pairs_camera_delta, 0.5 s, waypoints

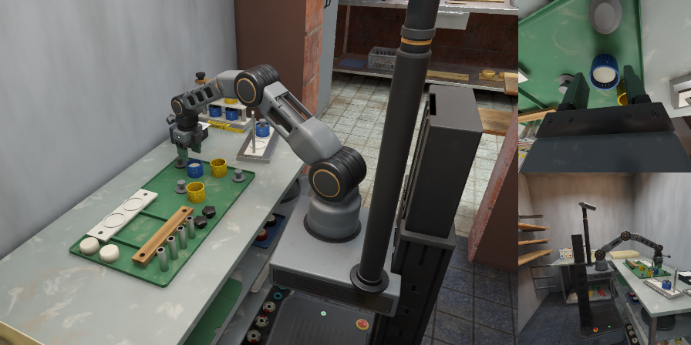R -247 -70 1373, -2 83 56, 54 -46 70, 56. Base. Camera 1575, -2 -84 -55

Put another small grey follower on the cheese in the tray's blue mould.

position x=-49 y=-13 z=+47 rotation rx=+5.4 ry=-0.3 rz=+8.3 grip=-16 | base forward=+0 left=+0 turn_left=+0.0
